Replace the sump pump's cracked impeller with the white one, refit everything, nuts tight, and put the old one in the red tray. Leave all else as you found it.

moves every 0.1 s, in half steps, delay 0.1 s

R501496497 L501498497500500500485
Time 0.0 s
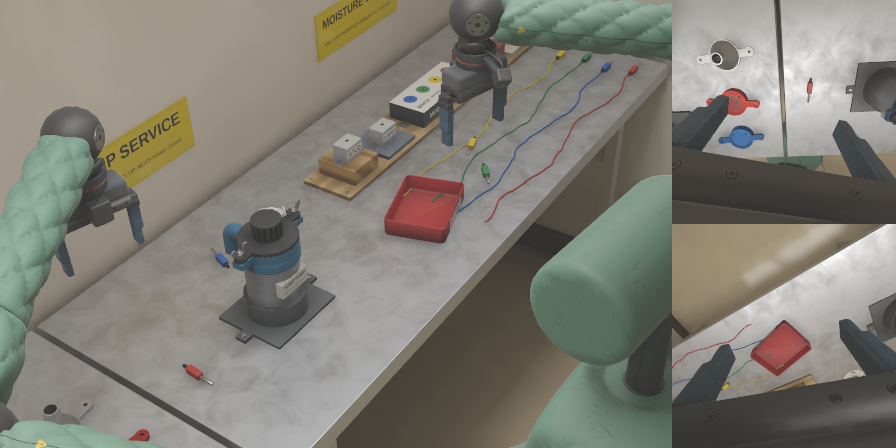C538 R544719600500600500421500439110e668684583 L394727534500600500579500561110e391690408

L518500509500508500500
L545506527500518500466
L571510546500528500500
L581514553500534500481e513502571
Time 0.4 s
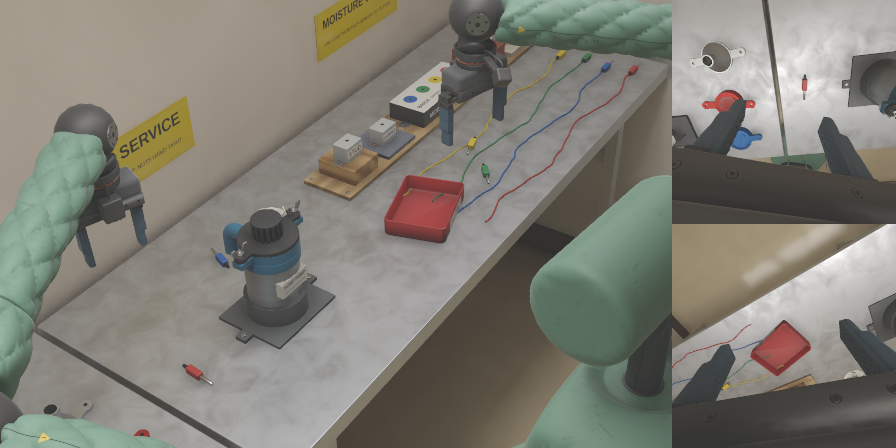C538 R544719600500600500421500439110e668684583 L400728538500600500584500555076e392691411

L588514560500538500500e518500578
L590514559500538500489e520502581
L589516558502538499500e521510583
L588518556502538499500e523510582
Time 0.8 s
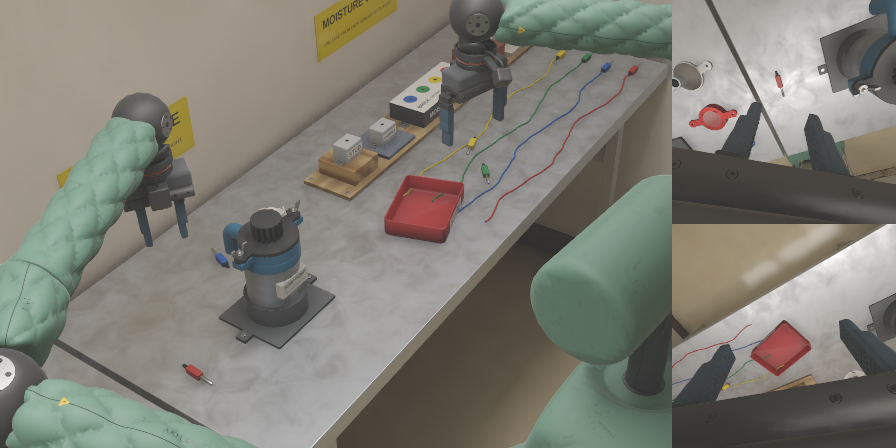C538 R544719601500600500421500439110e668684583 L418732550500600499595500531046e395690424

L584524554502536499500
L579528550500534500500
L557532536500528500500
L536532521502522499500
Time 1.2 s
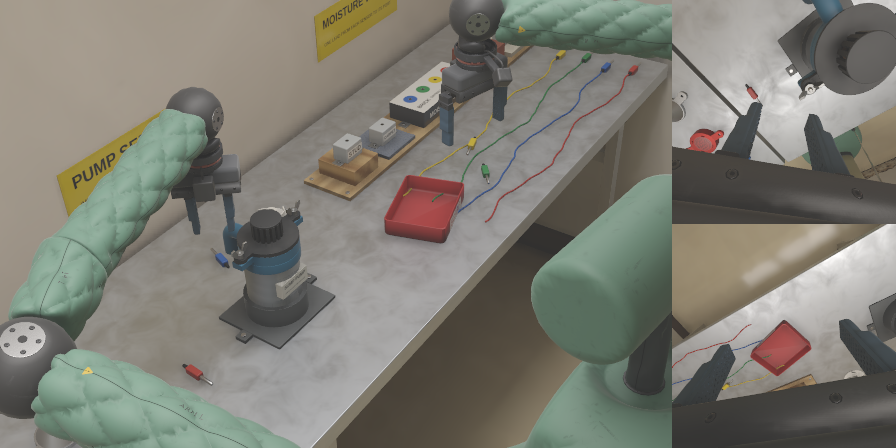C538 R544719601500600500421500439110e668684583 L435737562500600499600500505046e399692439

L517522507502512499500
hold
hold
hold
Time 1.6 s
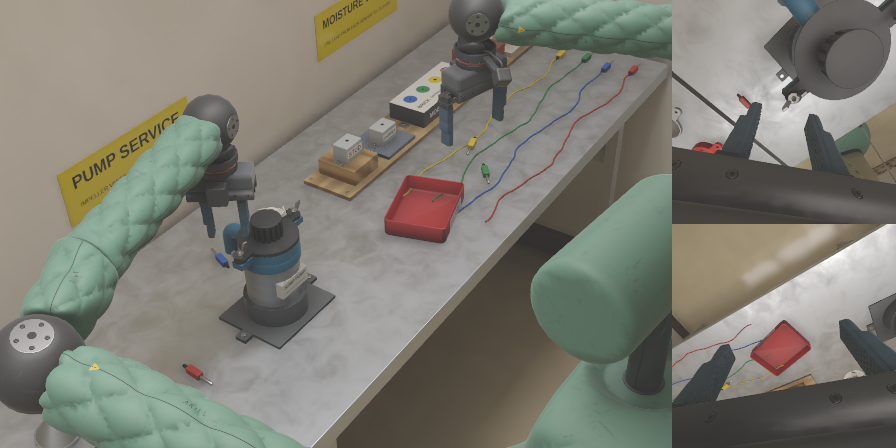C538 R544719600500600500421500439110e668684583 L438742564500600500600500498046e400695443

hold
hold
hold
L499496496
L498494494
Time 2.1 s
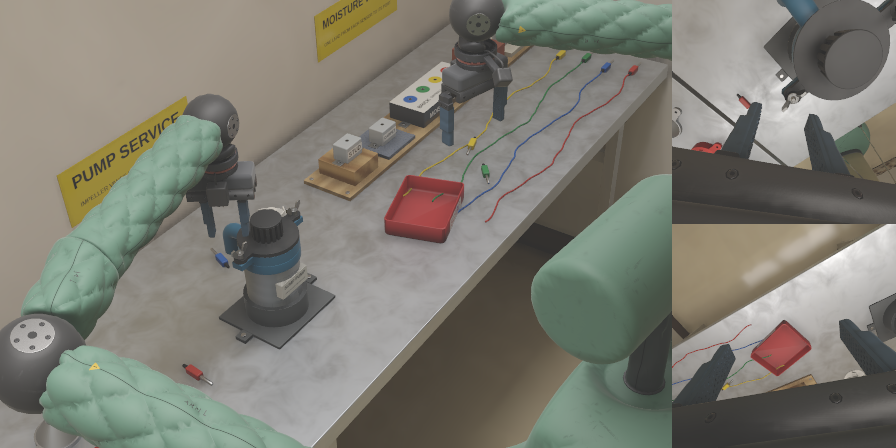C538 R544719601500600500421500439110e668684583 L438741564500600500600500498046e400695443

hold
hold
hold
L501522494e501510509
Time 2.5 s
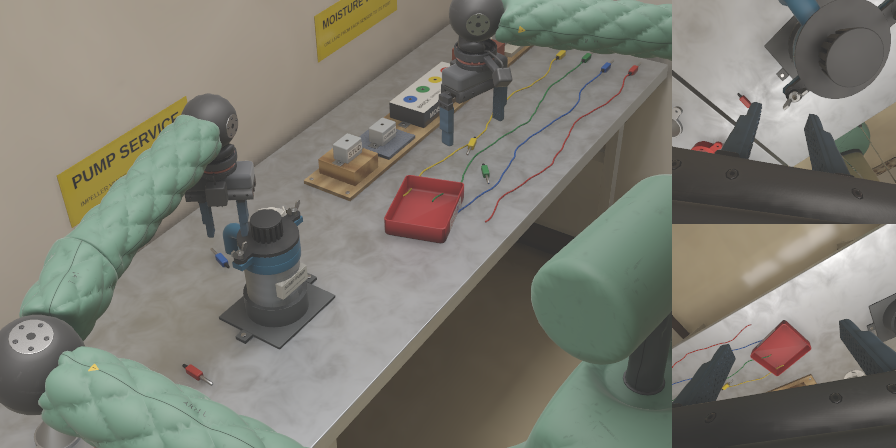C538 R544719600500600500421500439110e668684583 L438741563500600500600500498046e400695443

L502544492501500502500
L500550490
L501542497
L501524512
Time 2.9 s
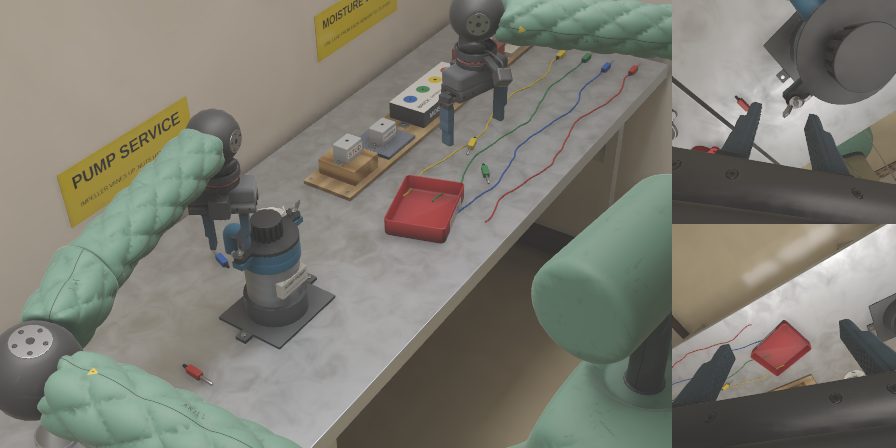C538 R544719600500600500421500439110e668684583 L438749563499600500600501498046e399697442

L502508523
L499496527
L493494525
L484496519
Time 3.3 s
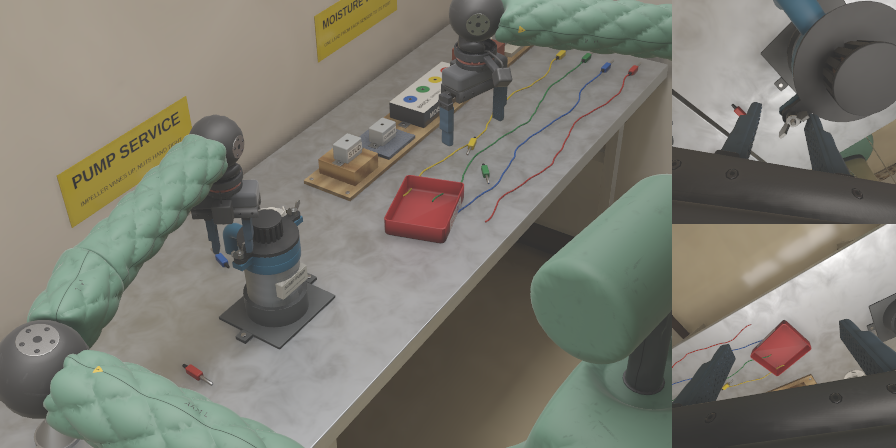C538 R544719601500600500421500439110e668684583 L438752567500600500600500498046e400699446

L477496513
L470496499e503504508
L465496485e497504495
L469496466e490502478
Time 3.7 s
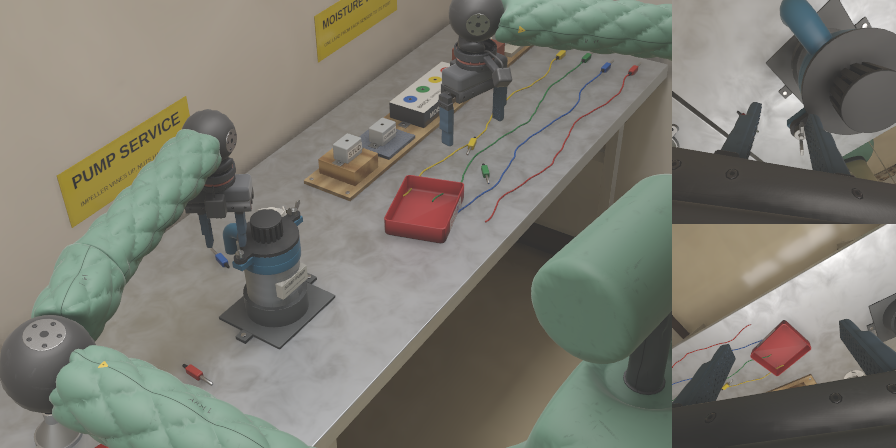C538 R544719600500600500421500439110e668684583 L434752570500600500600500498047e401699447

L483496451e486504469
L505496448
L525498458
L536498482
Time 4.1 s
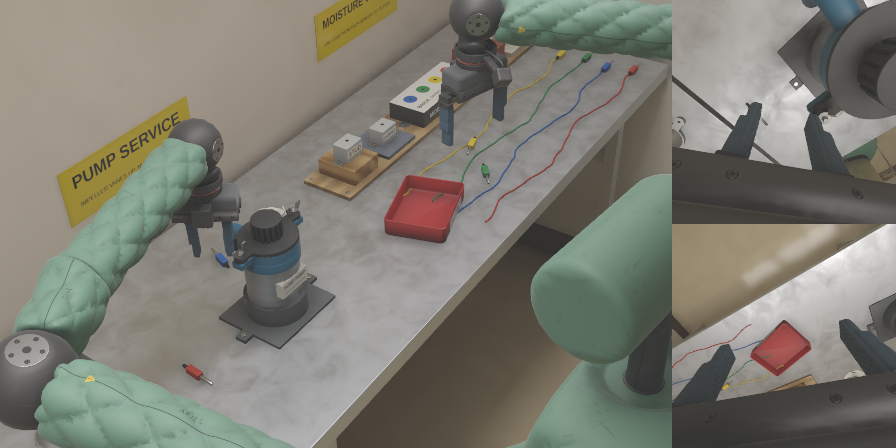C538 R544719600500600500421500439110e668684583 L431752562500600501600500498046e397699439

L539498507
L532498532
L514498544
L492496545
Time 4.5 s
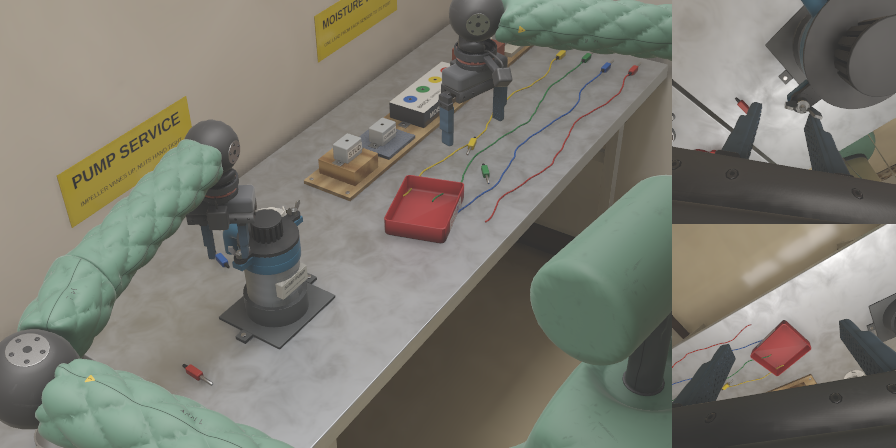C538 R544719600500600500421500439110e668684583 L437752563499600500600501498046e399699442

L474496533e515506536
L464496508e505506514
L463494485e495506493
R499496496 L471496462e487506475
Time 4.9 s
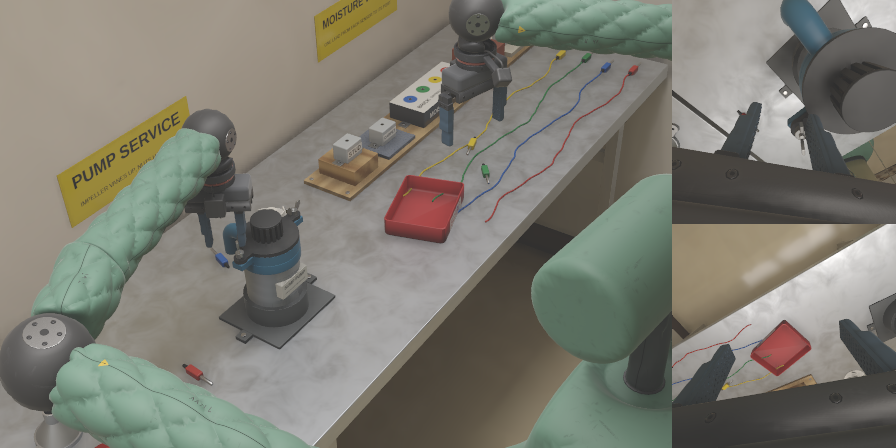C538 R544719601500600500421500439110e668684583 L434752570500600500600500498047e401699447

L487496450
L507496451
L525498463
L537498487
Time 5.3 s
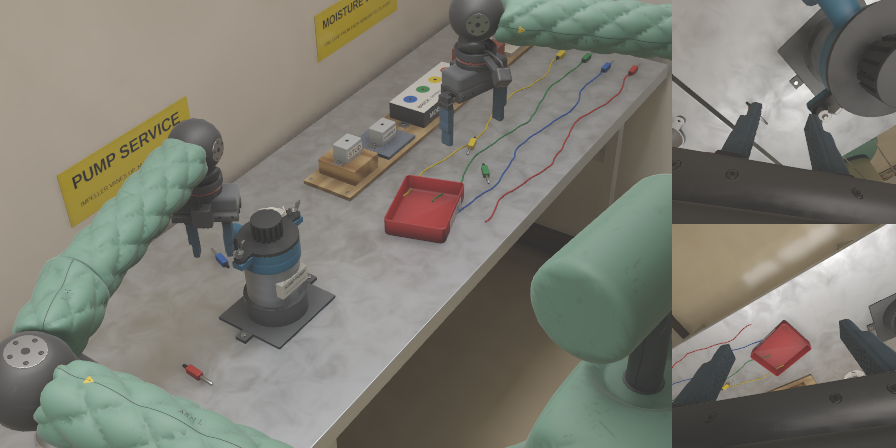C538 R544719600500600500421500439110e668684583 L431751562500600501600500498046e397699439

L540498511
L530498533
L512496545
L491496543e520504547
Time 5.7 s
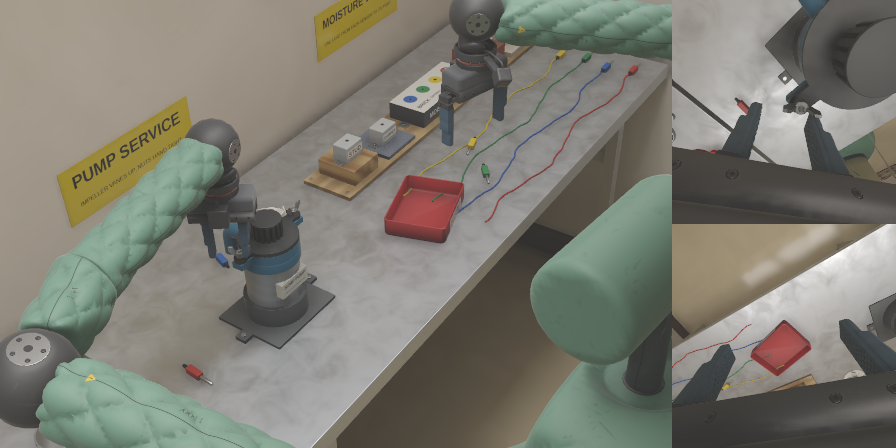C538 R544719601500600500421500439110e668684583 L438751563499600500600501498046e399699442

L473496531e514502531
L463496506
L461496483
L471496462
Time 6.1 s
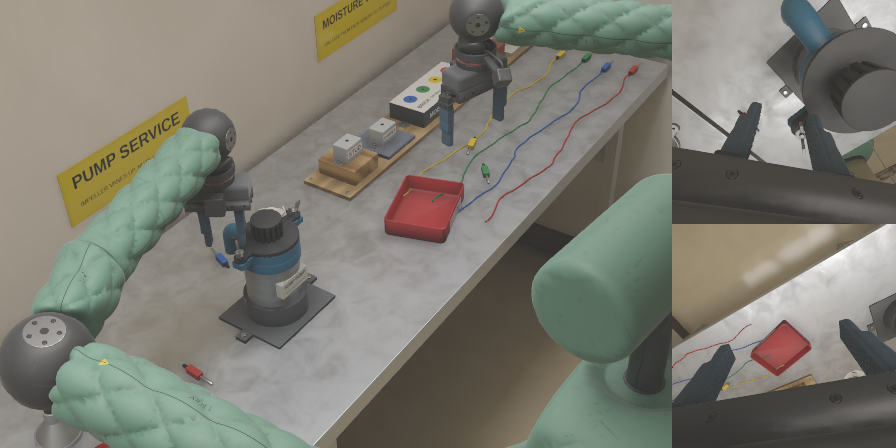C538 R544719601500600500421500439110e668684583 L434751570500600500600500498047e401698447

L489496449
L510498452
L528496463
L538496488e507500517
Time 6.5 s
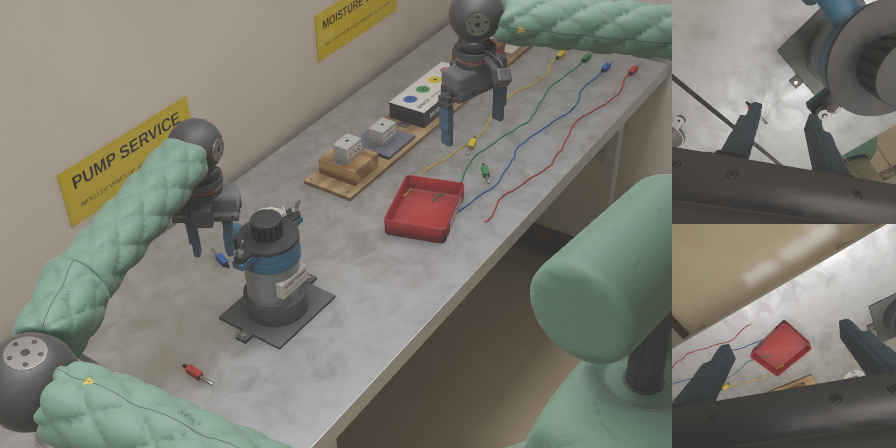C538 R544719600500600500421500439110e668684583 L431751562500600501600500498046e397699439

L540496509e514498534
L537500511
L530500501
L516502506
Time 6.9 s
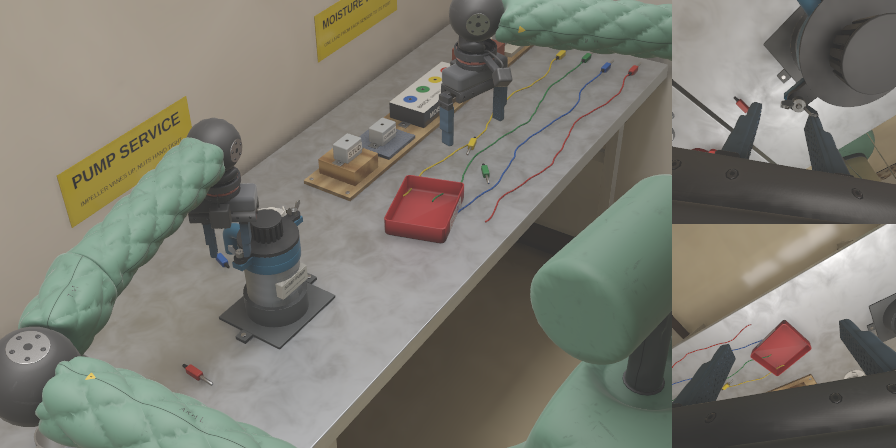C538 R544719601500600500421500439110e668684583 L439751562499600500600501498046e398698441

L507500517
L503500518
hold
hold
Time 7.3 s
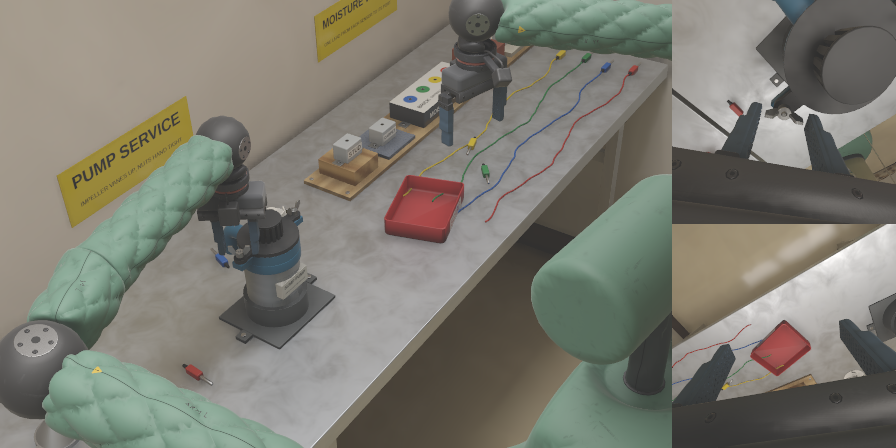C538 R544719600500600500421500439110e668684583 L441752565500600500600500498046e400699445

hold
hold
hold
L499498498500500500460
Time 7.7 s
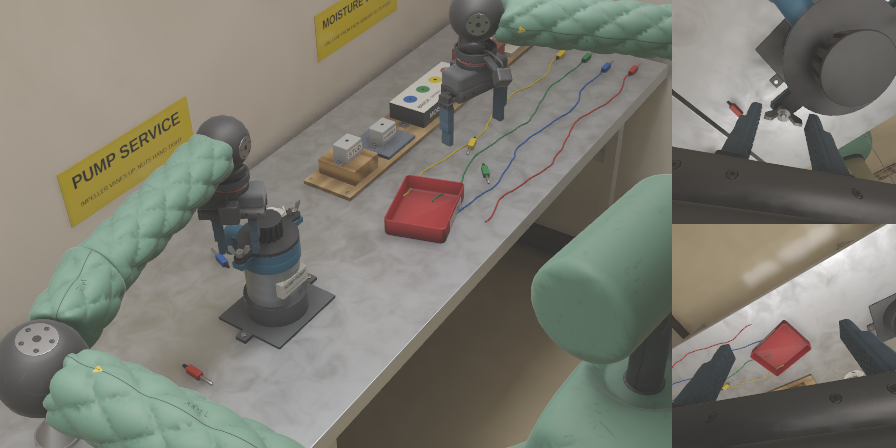C538 R544719600500600500421500439110e668684583 L441752565500600500600500498046e400699445

L501498497500500500460
L501496497500500500460
L499496496500500500460
hold
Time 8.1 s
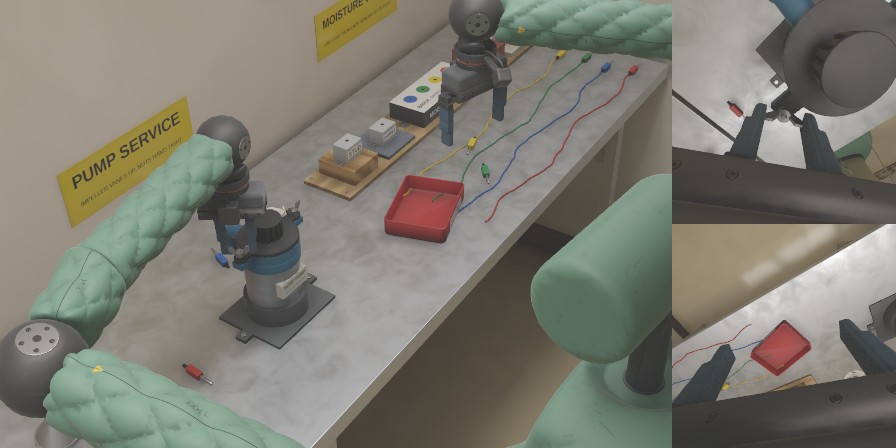C538 R544719601500600500421500439110e668684583 L441752565499600500600501498037e400699445

hold
L501496497500478500500
L501496497500440500500e506498513
L501494497502410499500
L501494497502398499500e507488510
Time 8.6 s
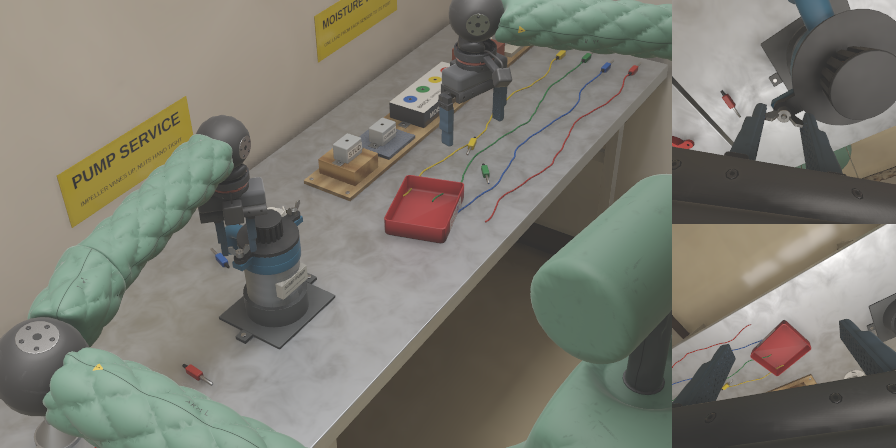C538 R544719600500600500421500439110e668684583 L441752565499600500597501526037e400698445

L501494497500396500500
L501494497502396499500e507490510
L501492497502394499500
L501492497500396500500e509488513
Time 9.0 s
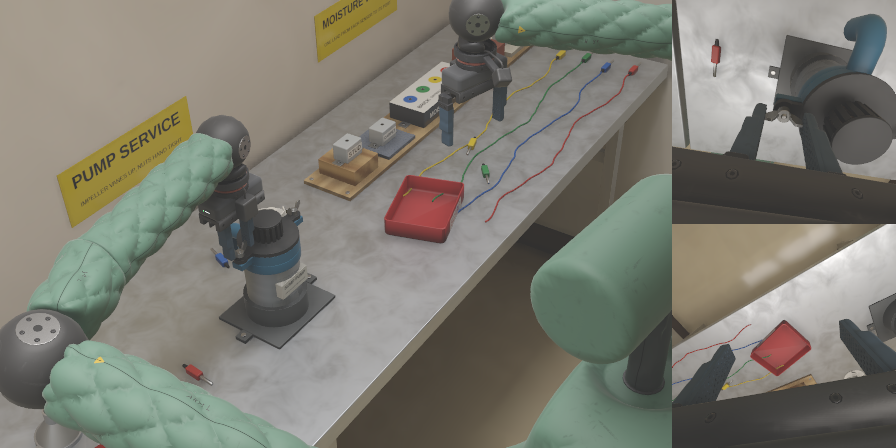C538 R544719601500600500421500439110e668684583 L441752565500600500553500585037e401694444

L501494497500420500500e507490510
L501492497502456499500
hold
hold
